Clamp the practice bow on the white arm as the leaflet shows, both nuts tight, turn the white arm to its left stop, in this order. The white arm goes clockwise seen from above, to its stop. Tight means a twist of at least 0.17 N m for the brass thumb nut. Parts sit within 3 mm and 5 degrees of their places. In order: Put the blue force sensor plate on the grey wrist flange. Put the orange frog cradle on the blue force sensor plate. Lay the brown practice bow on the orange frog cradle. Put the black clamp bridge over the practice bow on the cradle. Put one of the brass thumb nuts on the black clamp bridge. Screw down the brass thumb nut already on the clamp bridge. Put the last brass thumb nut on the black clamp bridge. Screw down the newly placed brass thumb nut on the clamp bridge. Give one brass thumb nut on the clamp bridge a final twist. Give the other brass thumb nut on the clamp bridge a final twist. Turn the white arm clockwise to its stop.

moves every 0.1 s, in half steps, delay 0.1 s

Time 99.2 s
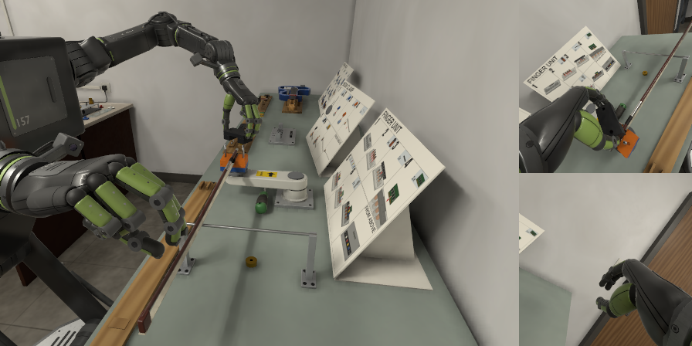C525 R474553316569570481567428482020t515529624i523564625m507565625r490540566l478539559e359526291 L485564463491598485413500550067t515493625i524411626m506412625r490458556l478458551e419506540

L492506564501442502500e466528532
L494516536502454501500e485522516
L496522513502470501500
L499516504502486501500
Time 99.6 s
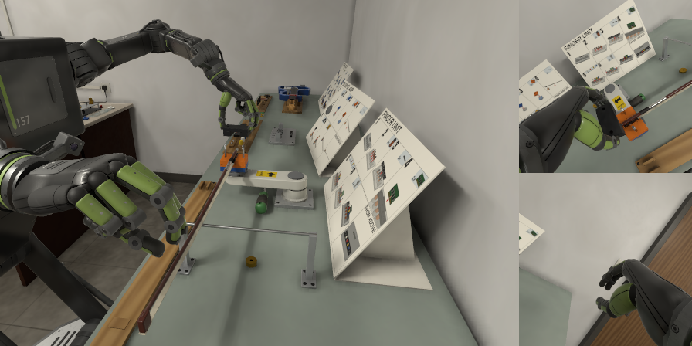C525 R474553316569570481568428482020t515529624i523564625m507565625r490540566l478539559e359526291 L484567472497598483402500518067t515493625i524411626m506412625r490458556l478458551e414511545

hold
hold
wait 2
L498496501500498500500
L498498499
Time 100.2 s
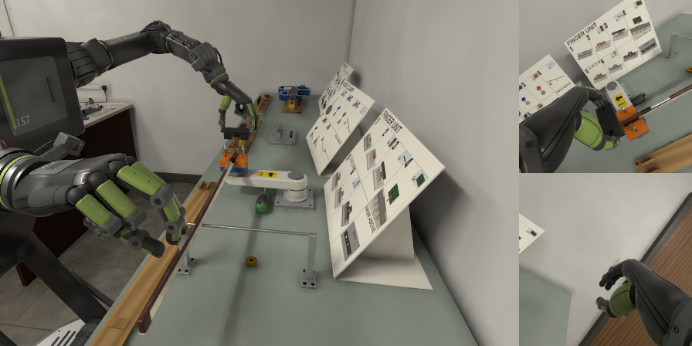C525 R474553316569570481567428482020t515529624i523564625m507565625r490540566l478539559e359526291 L484568472497599483401500515067t515493625i524411626m506412625r490458556l478458551e414511544

hold
hold
hold
L495500482
L492500464
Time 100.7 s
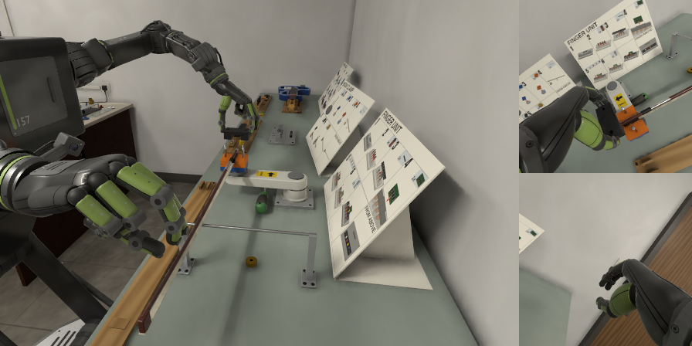C525 R474553316569570481567428482020t515529624i523564625m507565625r490540566l478539559e359526291 L484568472497599483401500515067t515493625i524411626m506412625r490458556l478458551e415511544

L492500456
L493502460
L494504477
L496504493
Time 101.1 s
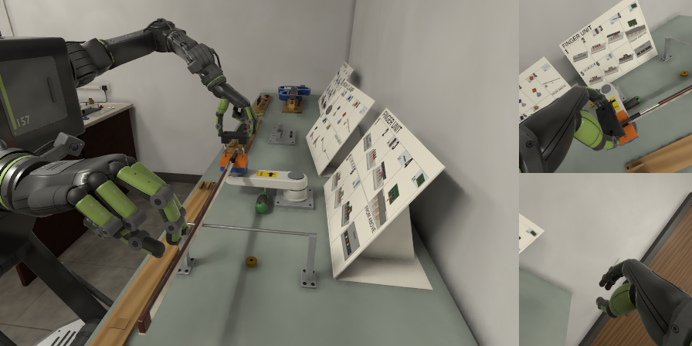C525 R474553316569570481568428482020t515529624i523564625m507565625r490540566l478539559e359526291 L483569463497599484401500515067t515493625i524411626m506412625r490458556l478458551e420510540

L498502501
L497502503
hold
hold
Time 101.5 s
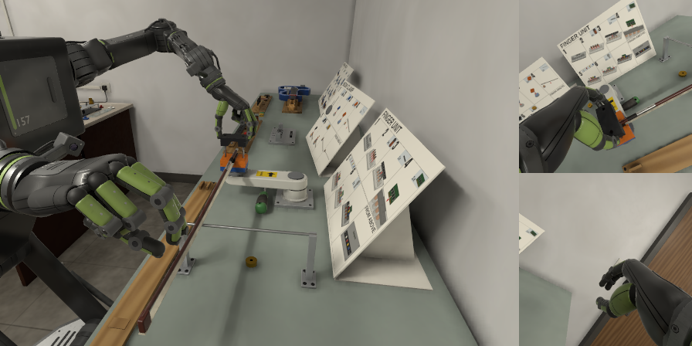C525 R474553316569570481567428482020t515529624i523564625m507565625r490540566l478539559e359526291 L483570463497599483401500515067t515493625i524411626m506412625r490458556l478458551e420510540

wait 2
L498500499
L498502499
L499504502
L499504502
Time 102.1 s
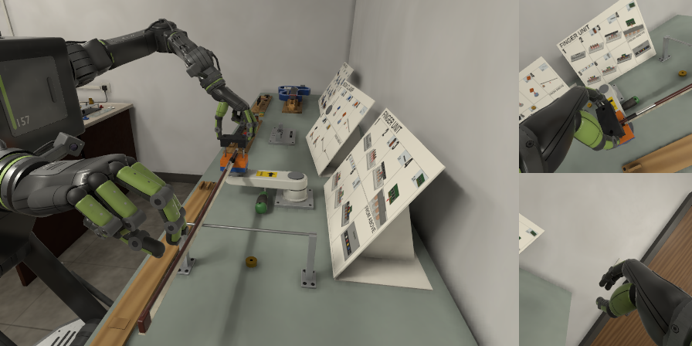C525 R474553316569570481567428482020t515529624i523564625m507565625r490540566l478539559e359526291 L483570462497599483401500515067t515493625i524411626m506412625r490458556l478458551e421510539

L498504501
hold
hold
hold
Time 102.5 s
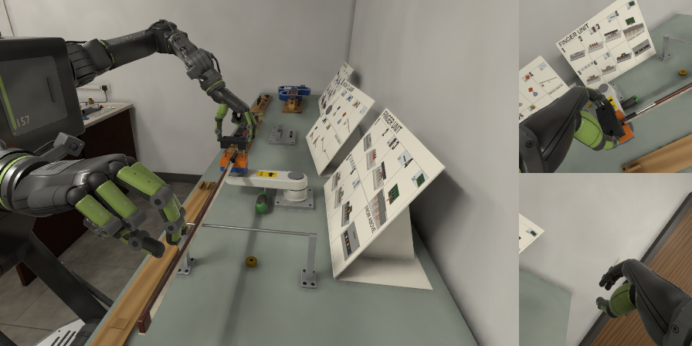C525 R474553316569570481568428482020t515529624i523564625m507565625r490540566l478539559e359526291 L483572463497599483401500515067t515493625i524411626m506412625r490458556l478458551e421511539

L498510501
L498524501
L498532501
L498532501e508504494
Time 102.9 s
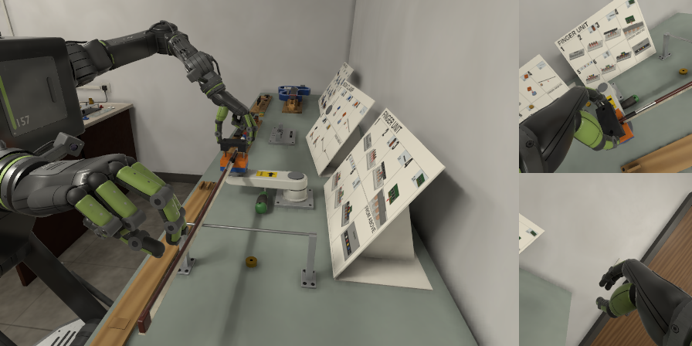C525 R474553316569570481567428482020t515529624i523564625m507565625r490540566l478539559e359526291 L483575463497599483401500515067t515493625i524411626m506412625r490458556l478458551e422512539

L498524501e505502497
L498514501500500500500t500483499i499508500m500509499
L498506501t500494500i500503500m500503500
Lt500501500i500499500m500499500
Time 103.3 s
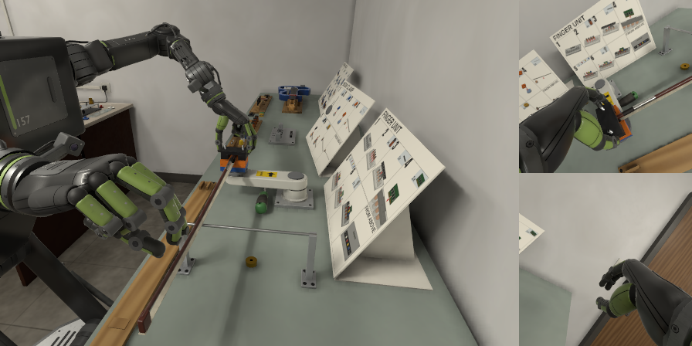C525 R474553316569570481567428482020t515529624i523564625m507565625r490540566l478539559e359526291 L483580463497599483401500515067t515494625i524411625m506412625r490458556l478458551e422513539

Lt500503500i500497500m500497500
Lt500505500i500495500m500495500
Lt500506500i500495500m500495500r500501502l500501501
Lt500504500i500498500m500497500r500502506l501502505
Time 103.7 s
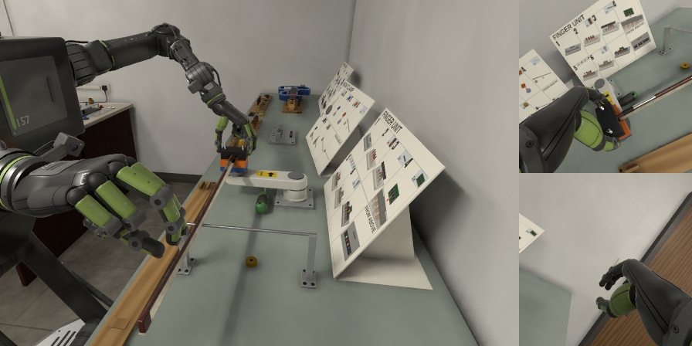C525 R474553316569570481568428482020t515529624i523564625m507565625r490540566l478539559e359526291 L483580463497599483401500515076t515498625i524407625m506407625r490458556l478458551e422513539

Lr500500505l500501504
Lr500500503l500501502
Lr500500502l500500502
Lr500500502
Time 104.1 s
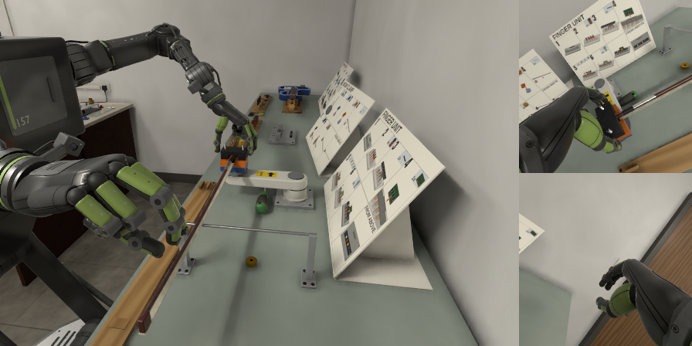C525 R474553316569570481567428482020t515529624i523564625m507565625r490540566l478539559e359526291 L483580463497599483401500515080t515501625i524406625m506405625r490459563l478460557e422513539

Lr500500502
Lr500500502l500500502
L498496499r500500502
L499478498
L501460488500502500500r500501501l501500501
L510458457498508501500
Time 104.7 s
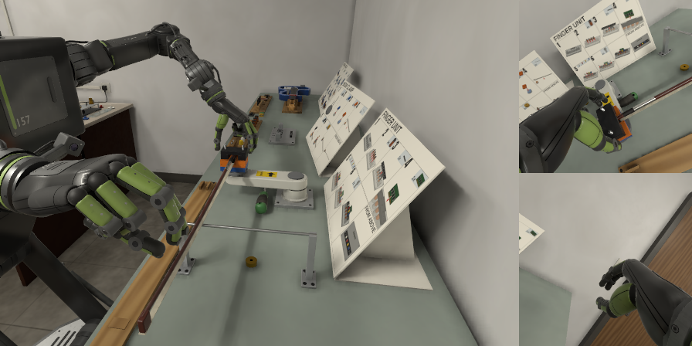C525 R474553316569570481567428482020t515529624i523564625m507565625r490540566l478539559e359526291 L483576461497599483401500515080t515501625i524406625m506405625r490459565l478460559e422511538

L523466421496514501500
L530486396493518502500l500501501e563478427
L531502384493520502500t500495500i500506500m500506500e566486417
L531510380493522502500t500489500i500512500m500512500e565502411
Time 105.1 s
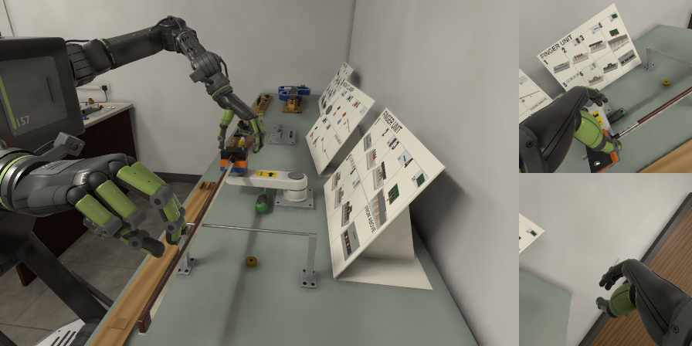C525 R474553316569570481568429482020t515529624i523564625m507565625r490540566l478539559e359526291 L489573441493598480404498528078t515500625i524407625m506407625r490460566l478461560e435507524

L530512382491522502500t500489500i500512500m500512500e557510410
L530512382491522502500t500490500i500511500m500512500
L531512384491520502500t500490500i500510500m500511500
L531514384491520502500t500490500i500505500m500505500
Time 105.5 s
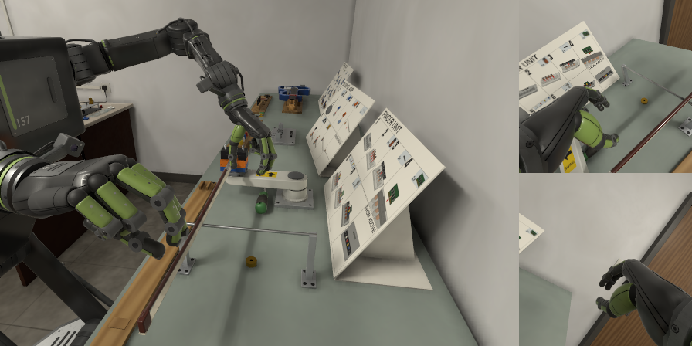C525 R474553315569570481568428482020t515529624i523564625m507565625r490540566l478539559e359526291 L495575414486596477410498544049t515486625i524423626m506423626r490460566l478461560e446511503

L532522389491522502500t500501500i500501500
L527542408491522502500t500496499i499505499m500504499l501500499
L520560431491520502500t500498500i500502500m500502500l501500500
L510558465494514500500t500492499i500504500m500503499l500500499
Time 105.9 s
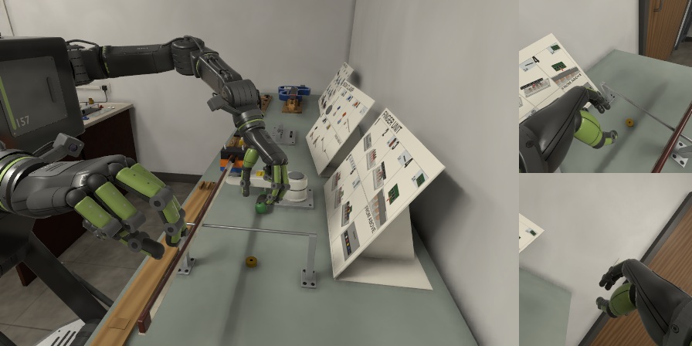C525 R474553315569570481568429482020t515529624i523564625m507565625r490540566l478539559e359526291 L501584393480594474419498558039t515481624i523428625m506427625r490460566l479461559e451525484

L502546492496510499500t499500500i500499500m500500501l500499500e502542480
L499524504t500501500e500520492
L498508506t500502500m500499500e499506498
Re501502498
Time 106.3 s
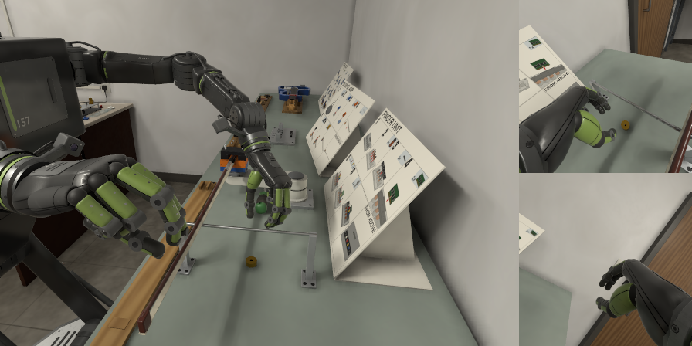C525 R474553316569570481567428482020t515529624i523564625m507565625r490540566l478539559e359526291 L501590391479594474421499562038t515480624i523427625m506427626r490460566l479460559e451530482

Ll500501500
hold
hold
hold
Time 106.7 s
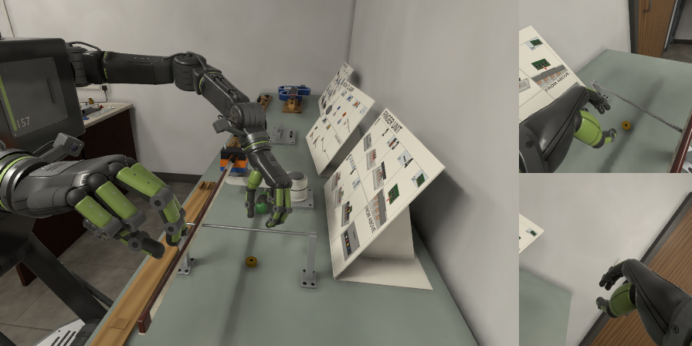C525 R474553315569570481567428482020t515529624i523564625m507565625r490540566l478539559e359527291 L502590391479594474421499562039t515480624i523427625m506427625r490460566l478461559e451531482

hold
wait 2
L492512498
L488530492
L484550485
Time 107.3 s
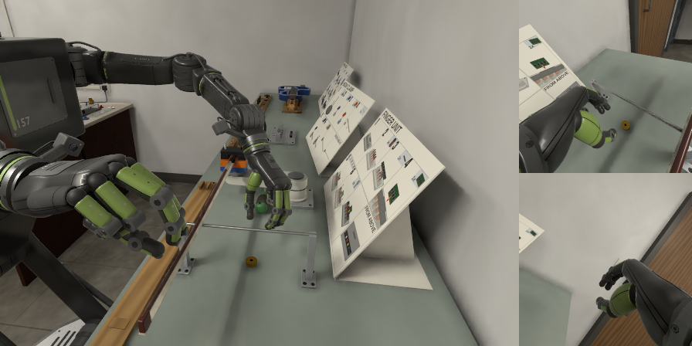C525 R474553315569570481567428482020t515529624i523564625m507565625r490540566l478539559e359527291 L500594390479594474421499562039t515480624i523427625m506426625r490460566l478461559e451533481

L482562482e497530474
L480564482e495530474
L484554485e494530477
L486544490e495528480
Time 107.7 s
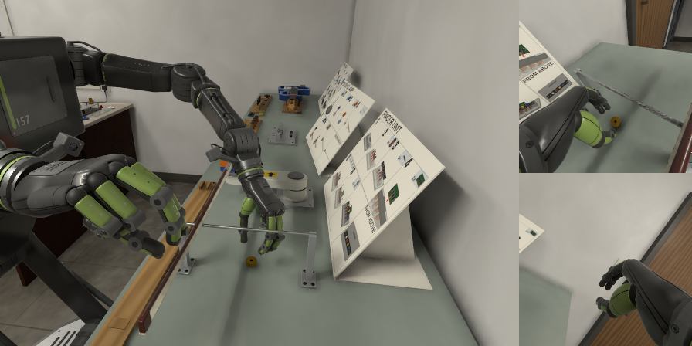C525 R474553315569570481568428482020t515529624i523564625m507565625r490540566l478539559e359526291 L497607386478594474421499562039t515480624i523427625m506426625r490460566l478461559e451539476

L491528493e496520486
L494514498e499512489
hold
hold
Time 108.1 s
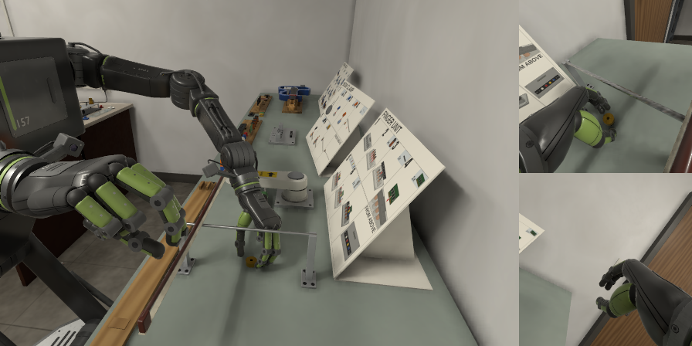C525 R474553315569570481567428482020t515529624i523564625m507565625r490540566l478539559e359526291 L496612385479594474421499562039t515480624i523427625m506426625r490460566l478461559e450541474

hold
L498498499t500496500i500504500m500504500
L498500499i500501500m500502500
Li500503500m500504500
Lt500497500i500504500m500504500
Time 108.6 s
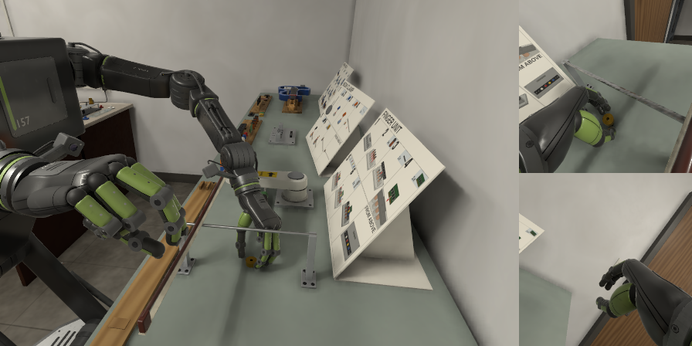C525 R474553315569570481567428482020t515529624i523564625m507565625r490540566l478539559e359526291 L497612385479594474421499561032t515476624i523429625m506429625r490460566l478461559e450542474

Lt500497500m500504500
Lt500497500i500504500m500504500
Lt500497500i500504500m500504500
Lt500497500i500504500
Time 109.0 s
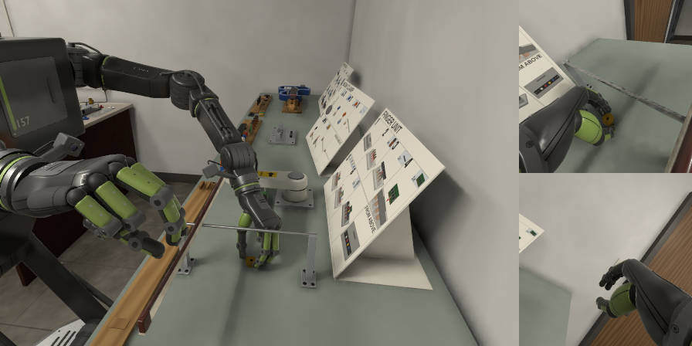C525 R474553315569570481567428482020t515529624i523564625m507565625r490540566l478539559e359526291 L497612385479594474421499561024t515473624i523434625m506435625r490460566l478461559e450542474

Lt500501500i500499500m501500500
Lt500496499i500501499m500502499
Lt500491498i500504499m500505498r500500497l501499498
L499498504t501489497i500506499m499506498l501499497
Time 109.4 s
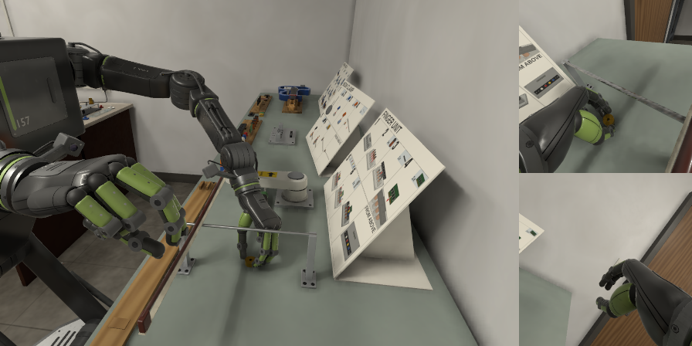C525 R474553315569570481567428482020t515529624i523564625m507565625r490540566l478539559e359526291 L497612385479594474421499561019t515470624i523437624m506436625r490460565l479461559e450542474

L505498512r500500497
L513498520t500493499i499502500r500500497l501500498
L519498528t500496500i499501500m500504499r500500497l500500498
L520498533t500497499m500503499r500500498
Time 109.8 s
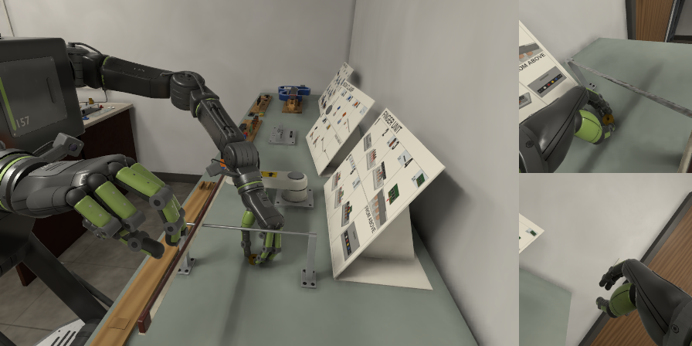C525 R474553315569570481567428482020t515529624i523564625m507565625r490540566l478539559e359526291 L499612388479594474421499561018t516470624i523438625m506436625r490460561l479460556e450543476

L516500530t500498499i500501500m500501500r500500501l500500501
L514500523t500500499i501499500m500499500
L507498512506500495500t500502500i501497500m500496500
L499496504511500491500t500504500i500495500m500495500
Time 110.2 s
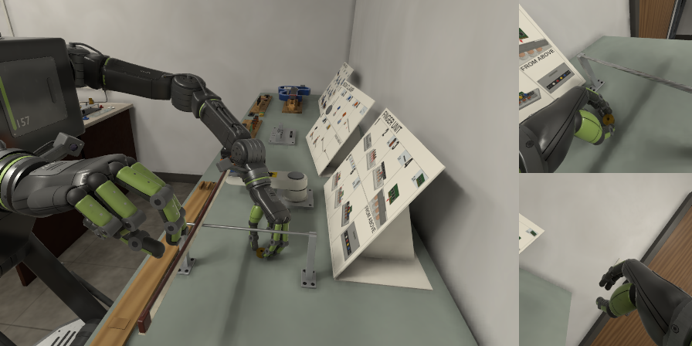C525 R474553316569570481567428482020t515529624i523564625m507565625r490540566l478539559e359526291 L503612393480595475421499562021t516471624i524436625m506435625r490460562l479460556e450544478

L495494496517502486500t500509500i500490500m500492500r500500502l500500502
L493494496521502483500t500507500i500492500e504454470
L493494496524500482500t500505501r500500502e505456460
L493492496524500482500r500500502l500500501e502470465
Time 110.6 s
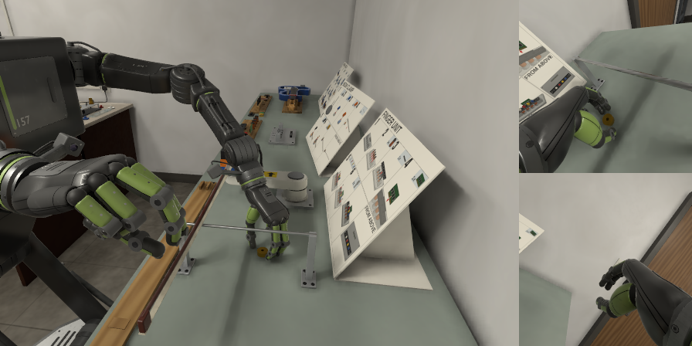C525 R474553315569570481567428482020t515529624i523564625m507565625r490540566l478539559e359526291 L503612392491599490421500562037t515479624i524427625m506427625r490460564l478460558e451535473

L492496498519500485500e500492477
L496496501513500489500r500499501l500500501
L498498501
hold
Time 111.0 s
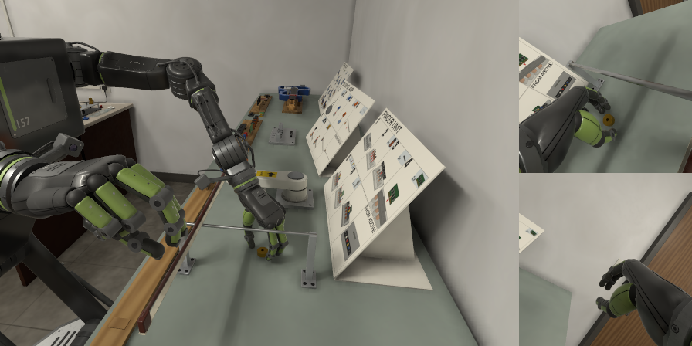C525 R474553315569570481567428482020t515529624i523564625m507565625r490540566l478539559e359527291 L502612392499600500421499562038t515480625i524427625m506427625r490460566l478460559e451533470

hold
hold
L497500503501500498500t500496500i500503500m500503500
L496502505t500495499i499501500m500502500
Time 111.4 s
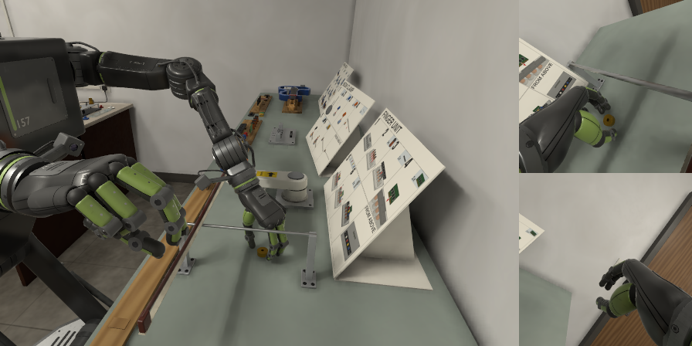C525 R474553316569570481567428482020t515529624i523564625m507565625r490540566l478539559e359527291 L502612392500600501421499562037t516479625i524427625m506427625r490460566l478460559e451533469

L497502503t499495500i500503500m500504500
Lt499492500i500509500m500508500
Lt500495499i500503500m500503499
Lt500497500i500503500m500503500
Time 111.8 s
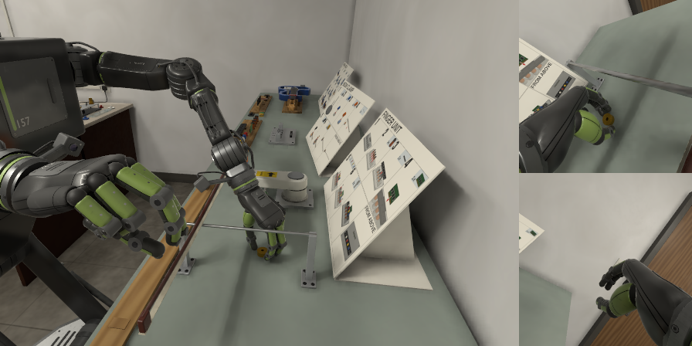C525 R474553315569570481567428482020t515529624i523564625m507565625r490540566l478539559e359527291 L502613392500600501421500562022t515471624i524434625m506434625r490460566l478460559e451534469

Lt500497500i500504500m500504500
Li500504500m500504500
Lt500499500i500504500m500499500
Lt500496499i499501500m500502499
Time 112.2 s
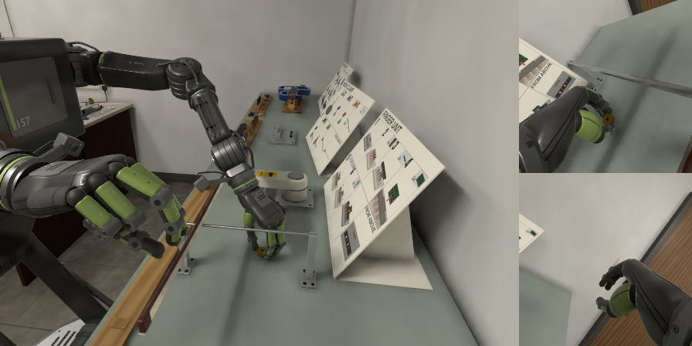C525 R474553315569570481567428482020t515529624i523564625m507565625r490540566l478539559e359527291 L502613392500600501421500562019t515470625i524437625m506435625r490460566l478460559e451534469

Lt501489497i499503499m500505498r500500498l501500498
L499494504t501488497i499504499m500507498r500500497
L499478504t501490497i500504498m500506498r500500497l501500497
L496458505500498500500t501489497i499505498m500507498r500500497
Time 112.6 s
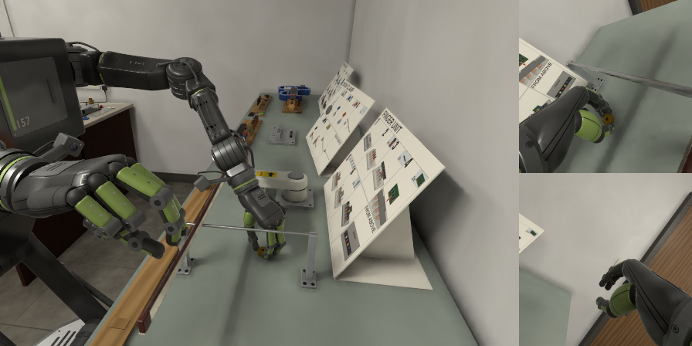C525 R474553315569570481568428482020t515529624i523564625m507565625r490540566l478539559e359527291 L503611393500600501421499562017t515468624i524437625m506436625r490460563l479460557e451533470

L492434514500486500500r500500497l501500498
L485418529500472500500i499505499r500500497l500500498
L477420545500456500500r500500497l500500498e499434533
L469434558499440502500t501487496i499506499m500508497l500500498e496438530
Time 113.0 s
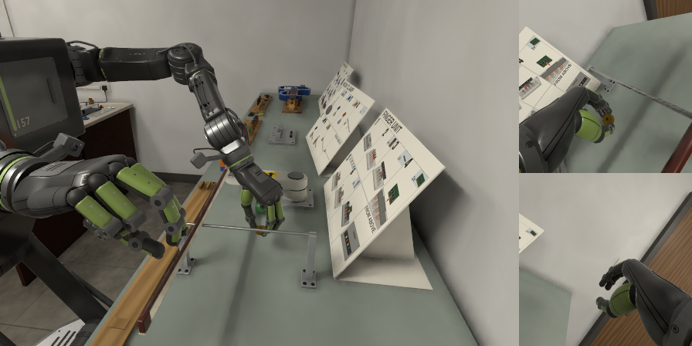C525 R474553315569570481567428482020t515529624i523564625m507565625r490540566l478539559e359526291 L500596398500600500411500545017t515468624i523438625m506436625r490460560l479460554e451521476

L467446563499434502500t501485495i499507498m500509497r500499497l500499498e494448521
L469452564502434501500t501484495l500499498e492456514
L467450565502432501500e491458510
L467450565502432501500m499509496r499499499l500499499e491462508
